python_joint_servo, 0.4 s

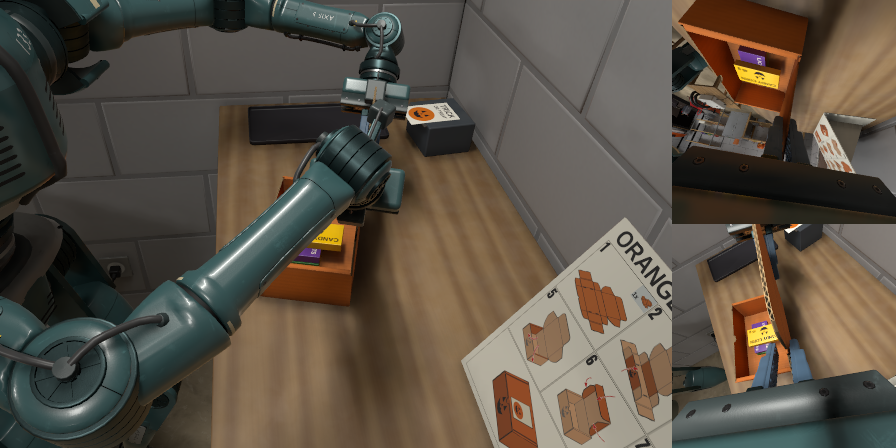R joints 78 15 -71 77 -82 67 -33, 519 90 203, -1 67 -74, 100 -1 -2, 17. L joints 77 57 -78 73 -51 80 -79, 518 266 163, -3 -73 -68, 100 -1 -3, 6. Torso joints 457. Base. Camera 552 -490 660, -8 75 -65, 99 14 4
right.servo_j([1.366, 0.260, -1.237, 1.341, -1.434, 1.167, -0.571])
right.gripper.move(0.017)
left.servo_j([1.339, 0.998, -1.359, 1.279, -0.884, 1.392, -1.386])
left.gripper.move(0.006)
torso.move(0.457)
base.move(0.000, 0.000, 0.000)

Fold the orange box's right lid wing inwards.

right.servo_j([1.452, 0.346, -1.261, 1.348, -1.479, 1.271, -0.634])
right.gripper.move(0.014)
left.servo_j([1.336, 0.998, -1.357, 1.276, -0.877, 1.393, -1.389])
left.gripper.move(0.000)
